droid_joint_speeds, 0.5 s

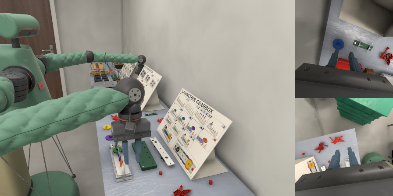R joints 79 96 -68 109 -96 102 -80, 545 -746 222, 0 -17 -98, -100 -3 0, 25. L joints 87 55 -88 76 89 -89 -61, 897 520 87, -1 0 -100, -99 -15 1, 32. Torso joints 575. Base. Camera 449 -1209 613, 27 89 -37, 96 -28 3

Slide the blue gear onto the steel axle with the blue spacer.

[0.00, 0.00, 0.00, 0.00, 0.00, 0.00, 0.00, 0.77, -0.05, -0.06, 0.00, -0.13, -0.01, 0.04, -0.24, 0.71, 0.000, 0.000, 0.000, 0.000]
